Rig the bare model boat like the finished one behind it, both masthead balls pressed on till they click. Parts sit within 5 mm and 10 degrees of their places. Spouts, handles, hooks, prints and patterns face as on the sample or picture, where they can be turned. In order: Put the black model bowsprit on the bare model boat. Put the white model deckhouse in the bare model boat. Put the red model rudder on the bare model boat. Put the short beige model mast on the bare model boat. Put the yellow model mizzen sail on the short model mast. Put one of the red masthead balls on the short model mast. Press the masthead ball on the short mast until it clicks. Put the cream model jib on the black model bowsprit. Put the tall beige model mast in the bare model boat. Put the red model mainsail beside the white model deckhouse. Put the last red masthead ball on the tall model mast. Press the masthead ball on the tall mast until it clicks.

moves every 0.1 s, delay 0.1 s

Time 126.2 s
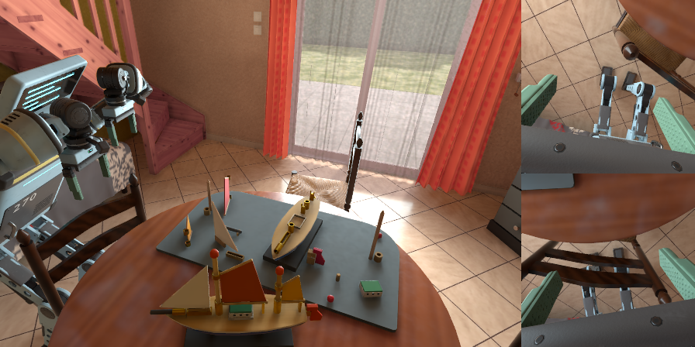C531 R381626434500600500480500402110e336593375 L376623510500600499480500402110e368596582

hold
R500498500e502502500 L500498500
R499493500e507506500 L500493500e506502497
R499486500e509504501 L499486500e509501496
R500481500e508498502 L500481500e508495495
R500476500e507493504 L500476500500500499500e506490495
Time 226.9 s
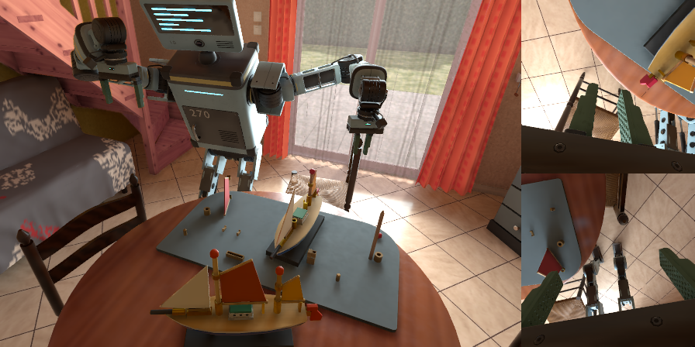C531 R390585493500600500405500531110e341565542 L586626490500600499400500502024e590570568

hold
hold
L501501494500500500512
L502502486
L503504476500499500500
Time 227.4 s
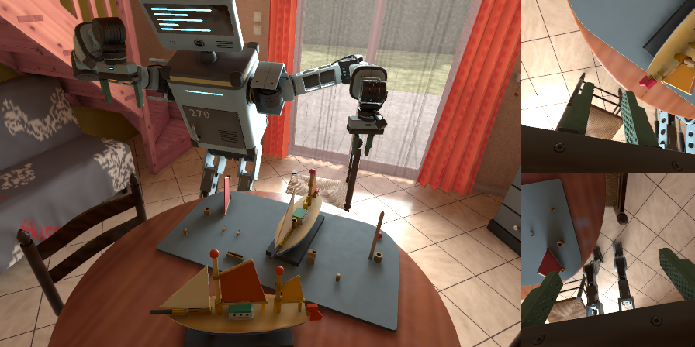C531 R390585493500600500405500531110e341565542 L586626489500600499400500502032e590571567

L505506467
L506507457500498500500
L507508449500498500500
L508510444500498499500
L508511442500497499500
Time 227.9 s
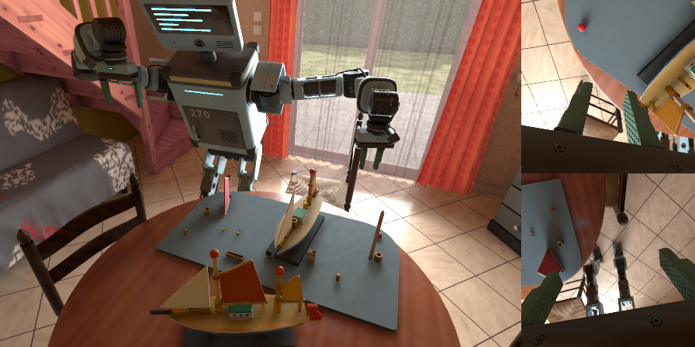C531 R390585493500600500405500531110e341565542 L588629470499600499400499499036e590579547

L508511443
L508511446499498500500e470539436
L506511454499498499500e469519446
L504509464500498499500
L503508476
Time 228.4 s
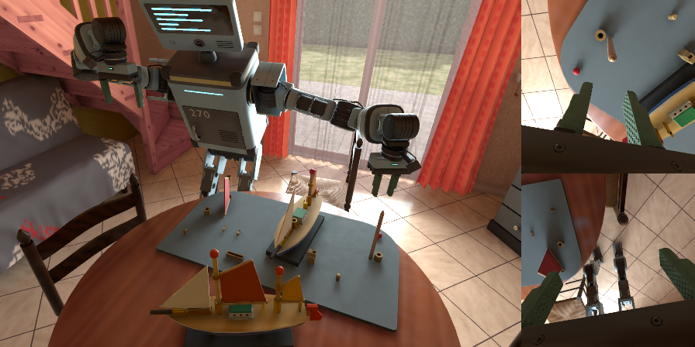C531 R390585493500600500405500531110e341565542 L591635441499600500400499495036e577600514

L503506485
L503503493499500498500
hold
hold
hold
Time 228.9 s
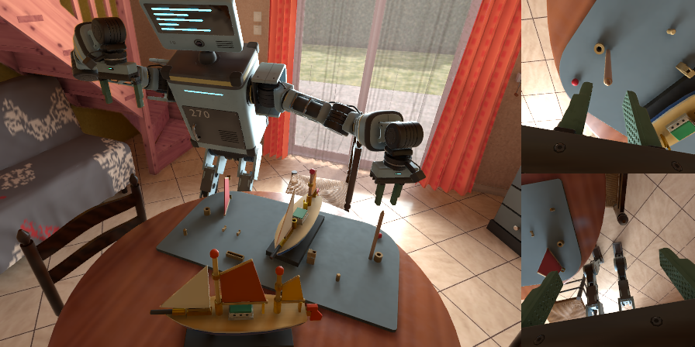C531 R390585493500600500405500531110e341565542 L591638433501600500400501494036e569600506

hold
L500506500
L500512500
L500519500
L500524500
L500524500
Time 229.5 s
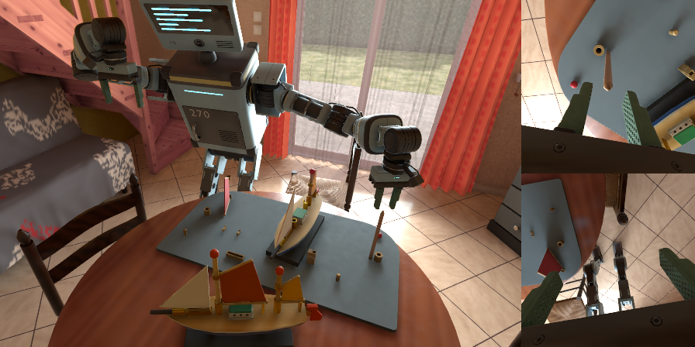C531 R390585493500600500405500531110e341565542 L591643433501600499400501494036e570602507

L500520500
L500515500
L500511500500500500464
hold
hold
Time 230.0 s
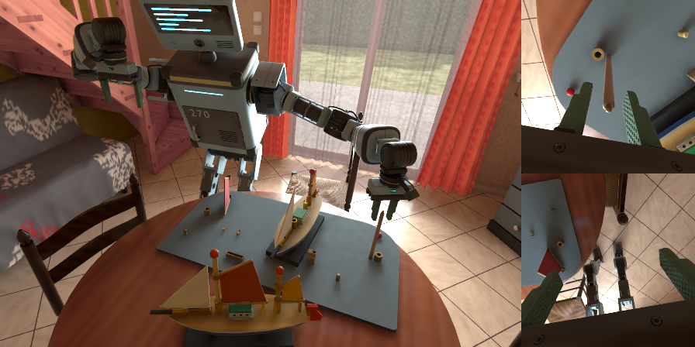C531 R390586493500600500405500531110e341565542 L591653433501600500400501494036e570606508

L500500500
hold
hold
L500499500
L500493500
L500486500
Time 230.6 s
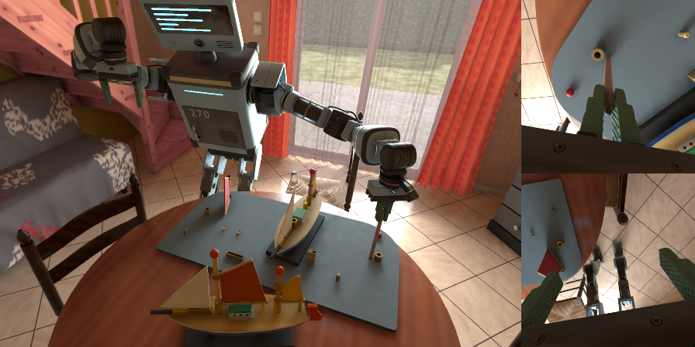C531 R390586493500600500405500531110e341565542 L591653433501600500400501494010e570606508

L500479500
L498475500
L489470502
L477468505
L464470508500501500500
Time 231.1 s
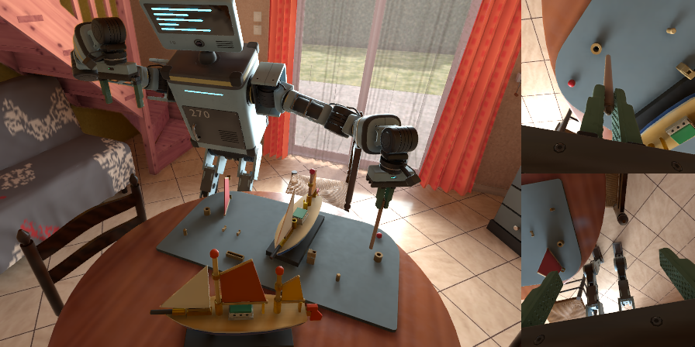C531 R390586493500600500405500531110e341565542 L588640434501600499400501494010e571603507

L453474510
L446479512e506500508
L443482512501501501500e505494507
L441486512e502491501
L441488513e500492499
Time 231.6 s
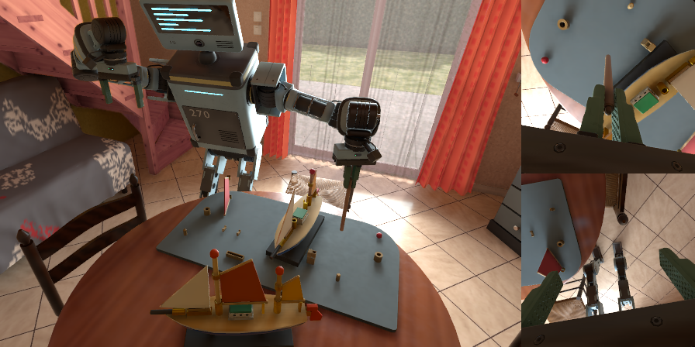C531 R390586493500600500405500531110e341565542 L561627441501600499400501496010e575601512

L443489513e497493495
L446490511500501501500e494495492
L453493509e492495489
L461497508e494494492
L473500506e496497495
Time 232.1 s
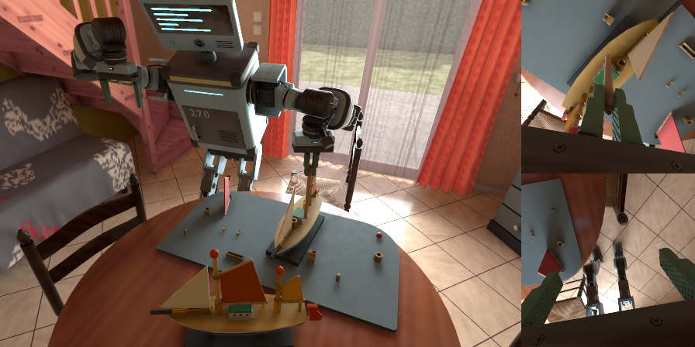C531 R390586493500600500405500531110e341565542 L534622448501600499400501497010e573598509

L483501503e496499495
L492502501
hold
hold
hold
L500505500500500501500
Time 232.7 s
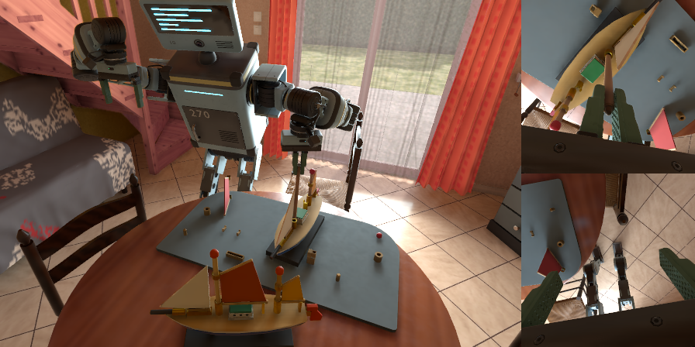C531 R390586493500600500405500531110e341565542 L527623450500600499400500497010e571597507

L499509500
L499511500
L500511500
L501511500
L500513500
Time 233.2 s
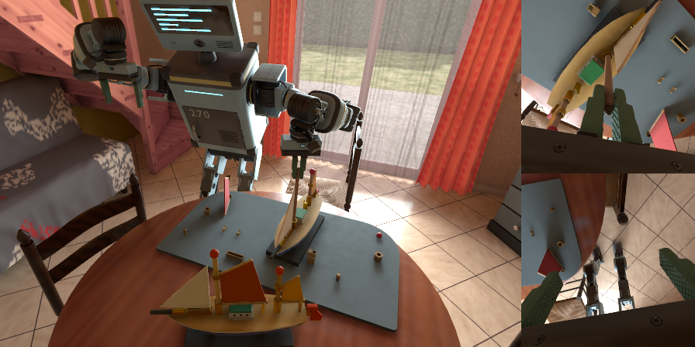C531 R390586493500600500405500531110e341565542 L527627450499600499400499496010e572598508

L500515500
L500516500
L500514500
L500510500
L500503500
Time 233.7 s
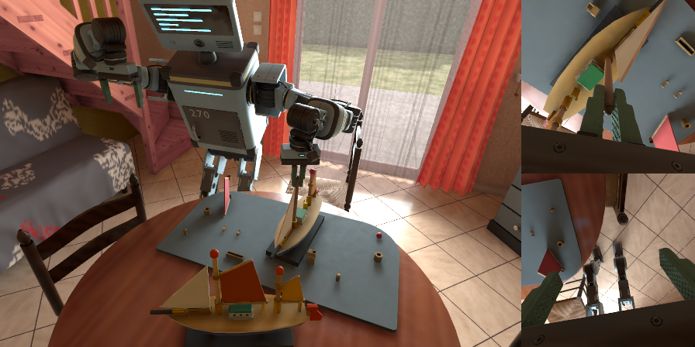C531 R390586493500600500405500531110e341565542 L527634450499600499400499497010e573600510

L500501499
L500500499
hold
hold
hold
Le501494501
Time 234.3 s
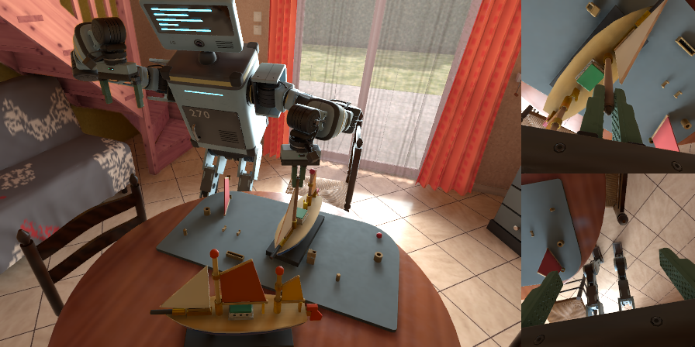C531 R390586493500600500405500531110e341565542 L527634450499600499400499497010e573600510

Le503489503
Le503488503
L499500500e502489502
Le501489501
Le501490501
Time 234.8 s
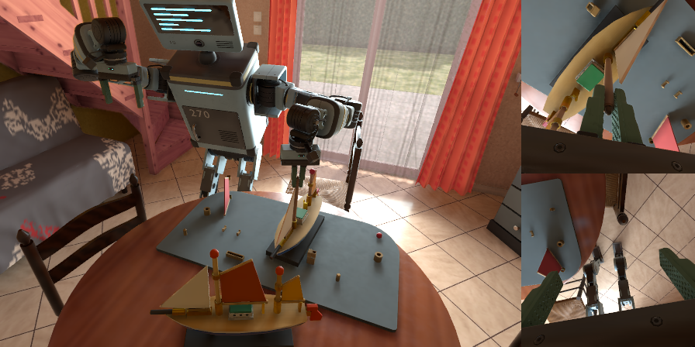C531 R390586493500600500405500531110e341565542 L527634450499600499400499497010e574595510

Le501490501
Le502490503
L500500500500500501500e502490503
Le501490502
L499501500e500491500
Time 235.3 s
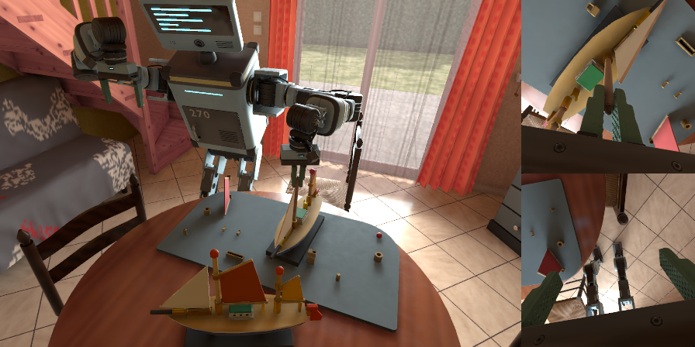C531 R390585493500600500405500531110e341565542 L527634450500600499400499497010e574589511

Le499489500
Le499489500
Re501500500 Le500488502
hold
hold
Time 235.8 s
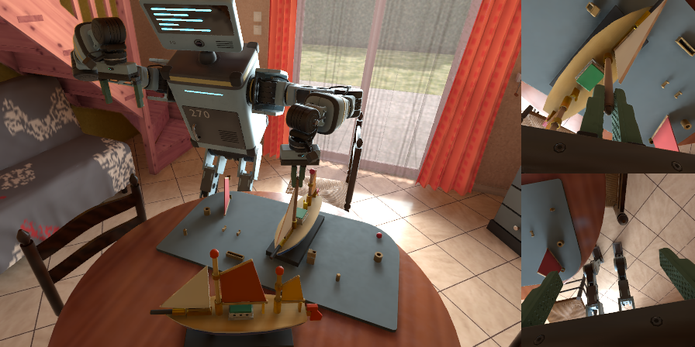C531 R390586493500600500405500531110e341565542 L527634450500600499400500496010e574585512

hold
L499501500500500501518
hold
hold
hold
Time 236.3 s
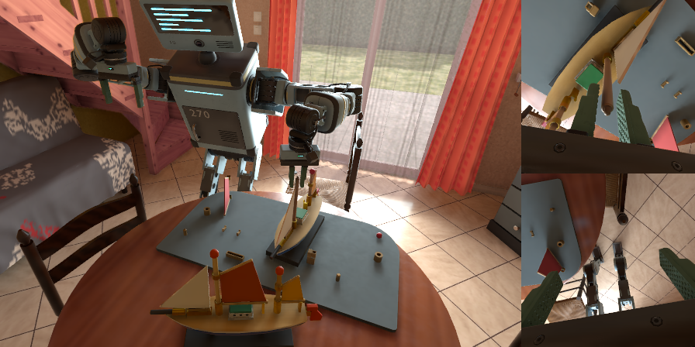C531 R390586493500600500405500531110e341565542 L527634450499600499400499497028e574584512

L501498500
L501492500
L500485500
L499476500500501500500
L498471502500504500500
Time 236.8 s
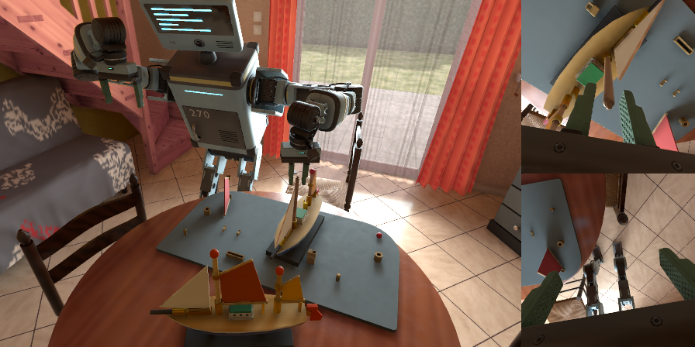C531 R390585493500600500405500531110e341565542 L527632450499600499400499496028e574583512

L493475507499512500500
L486483513499520500513
L479493520498527500500
L475501525498531500500e504499506
L473507526498533501500
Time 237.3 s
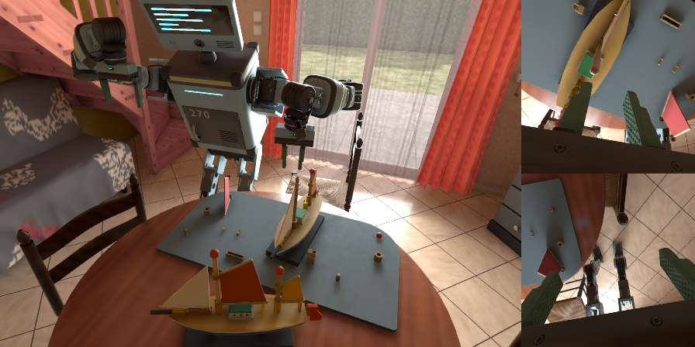C531 R390585493500600500405500531110e341565542 L522620455498600497403499524041e574581512

L472509526498535502500
L473511525498535502500
L474512524498535502500
L475512524498535503500
L475512524499535503500
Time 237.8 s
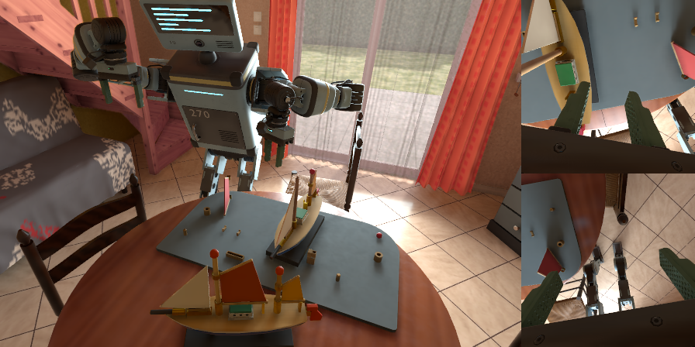C531 R390586493500600500405500531110e341565542 L508625470494600496437500578041e576583514

L476513524499534503500e497499498
L476513523499535503500
L476513523500535503500
L476514524501535503500
L477514524501535503500
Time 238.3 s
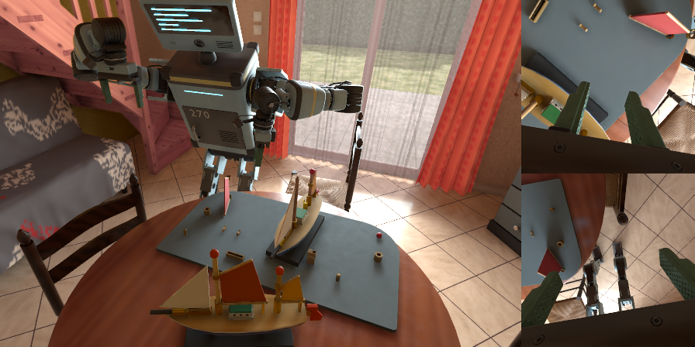C531 R390585493500600500405500531110e341565542 L495632484487599500499499600041e574583512

L477514523501535504500
L477514524501535504500e489499486
L478515524501534503500e483497483
L478516524501535502500e481500480
L478518524502535502500e478501478
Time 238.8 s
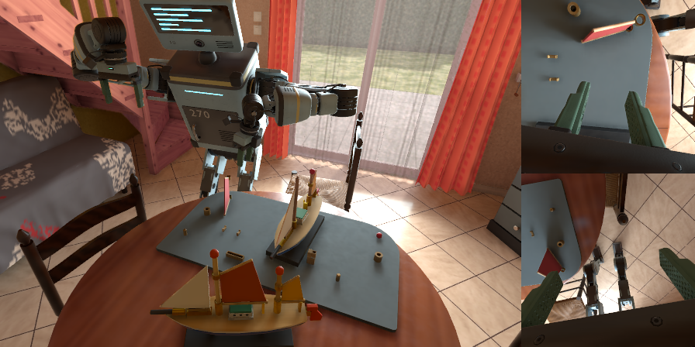C531 R390585493500600500405500531110e341565542 L483640497485598512560500580041e567583504

L477518524503535503500
L478520524503534502500
L479522524502533502500
L482522521502531501500
L486522516502526501500e470508482
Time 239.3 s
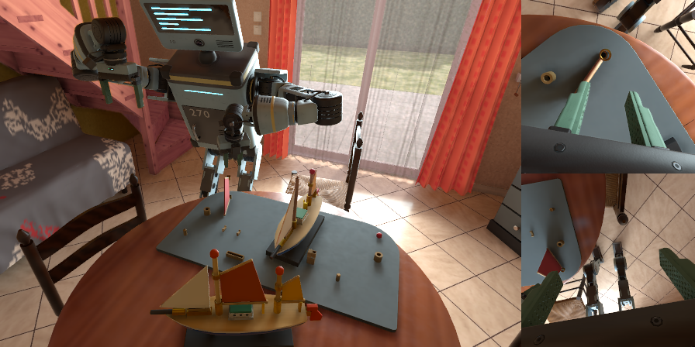C531 R390586493500600500405500531110e341565542 L472650511494597523596500527041e552586492

L490520511502520501500
L495515506501514501500
L498510503500509500500
L500505501500504500500
hold
